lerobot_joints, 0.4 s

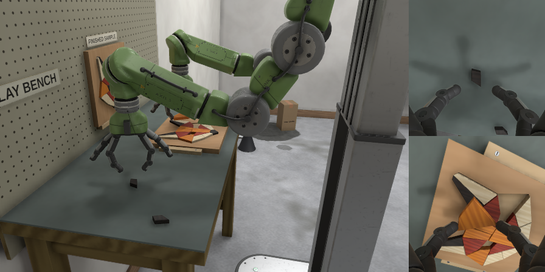R joints -5 -15 52 71 127 138 -72, 467 -160 66, 0 0 -100, -90 -43 0, 126, tips 18 -102 129, 18 104 128, -18 36 147, -18 -36 147. L joints 4 7 12 94 118 150 135, 485 222 55, 0 0 -100, -94 -35 0, 126, tips 18 98 131, 18 -103 128, -18 -31 147, -18 31 147. Torso joints 796. Base. Camera 142 895 449, 20 -90 -39, -98 -22 0
{"right_j1.pos": -5.4, "right_j2.pos": -15.5, "right_j3.pos": 52.4, "right_j4.pos": 71.3, "right_j5.pos": 127.5, "right_j6.pos": 138.2, "right_j7.pos": -72.5, "right_grip.pos": 100, "right_thumb_x.pos": 18.4, "right_thumb_y.pos": -101.7, "right_thumb_z.pos": 129.4, "right_index_x.pos": 18.4, "right_index_y.pos": 104.0, "right_index_z.pos": 127.8, "right_middle_x.pos": -18.4, "right_middle_y.pos": 35.6, "right_middle_z.pos": 146.9, "right_ring_x.pos": -18.4, "right_ring_y.pos": -35.9, "right_ring_z.pos": 146.9, "left_j1.pos": 3.5, "left_j2.pos": 7.1, "left_j3.pos": 12.4, "left_j4.pos": 94.1, "left_j5.pos": 118.0, "left_j6.pos": 150.3, "left_j7.pos": 134.8, "left_grip.pos": 100, "left_thumb_x.pos": 18.4, "left_thumb_y.pos": 98.0, "left_thumb_z.pos": 131.3, "left_index_x.pos": 18.4, "left_index_y.pos": -103.1, "left_index_z.pos": 128.2, "left_middle_x.pos": -18.4, "left_middle_y.pos": -31.2, "left_middle_z.pos": 146.9, "left_ring_x.pos": -18.4, "left_ring_y.pos": 31.0, "left_ring_z.pos": 146.9, "t1.pos": 795.7, "forward.pos": 0.0, "left.pos": 0.0, "turn_left.pos": 0.0}

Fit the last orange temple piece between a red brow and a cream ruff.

{"right_j1.pos": -1.1, "right_j2.pos": -29.3, "right_j3.pos": 61.9, "right_j4.pos": 73.3, "right_j5.pos": 130.2, "right_j6.pos": 134.0, "right_j7.pos": -116.5, "right_grip.pos": 100, "right_thumb_x.pos": 18.4, "right_thumb_y.pos": -101.8, "right_thumb_z.pos": 129.4, "right_index_x.pos": 18.4, "right_index_y.pos": 103.5, "right_index_z.pos": 127.4, "right_middle_x.pos": -18.4, "right_middle_y.pos": 28.7, "right_middle_z.pos": 146.0, "right_ring_x.pos": -18.4, "right_ring_y.pos": -29.0, "right_ring_z.pos": 146.0, "left_j1.pos": 3.5, "left_j2.pos": 7.2, "left_j3.pos": 12.3, "left_j4.pos": 94.1, "left_j5.pos": 118.0, "left_j6.pos": 150.2, "left_j7.pos": 134.9, "left_grip.pos": 100, "left_thumb_x.pos": 18.4, "left_thumb_y.pos": 98.1, "left_thumb_z.pos": 131.4, "left_index_x.pos": 18.4, "left_index_y.pos": -103.1, "left_index_z.pos": 128.1, "left_middle_x.pos": -18.4, "left_middle_y.pos": -31.2, "left_middle_z.pos": 147.0, "left_ring_x.pos": -18.4, "left_ring_y.pos": 30.7, "left_ring_z.pos": 146.9, "t1.pos": 795.7, "forward.pos": 0.0, "left.pos": 0.1, "turn_left.pos": 0.0}
